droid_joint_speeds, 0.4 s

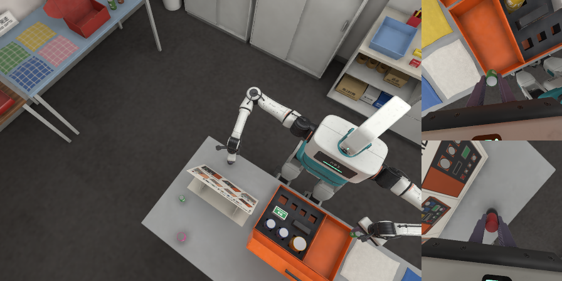R joints 100 99 -113 113 -97 79 -104, 311 -492 70, 0 0 -100, -88 -48 0, 29. L joints 132 76 -122 135 102 -89 37, 311 300 198, 0 0 -100, -32 -95 0, 32. Torso joints 338. Base. Camera 836 -236 1675, -32 -25 -92, -59 81 -2

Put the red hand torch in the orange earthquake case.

[0.11, -0.01, 0.32, 0.14, 0.15, 0.40, 0.11, 1.00, 0.00, 0.00, 0.00, 0.00, 0.00, 0.00, 0.00, 1.00, 0.000, 0.000, 0.000, 0.000]
